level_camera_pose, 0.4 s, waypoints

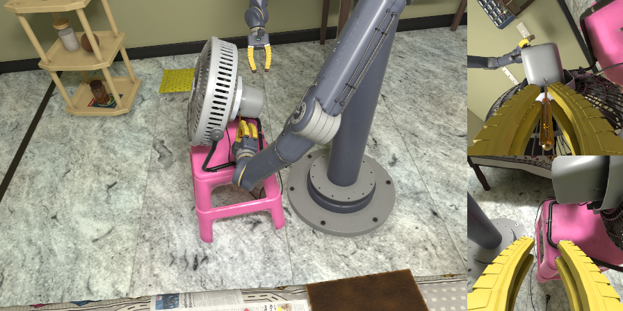R 28 931 1313, 1 64 -77, -100 0 -2, 35. L -48 923 961, -1 4 100, -47 88 -4, 9. Camera 1589, -7 74 66, 100 10 0
R507733578501564423400500498035 L488731490499504600453588496009

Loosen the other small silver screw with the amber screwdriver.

R507733578501564423400500498034 L486732490496504600403525495000
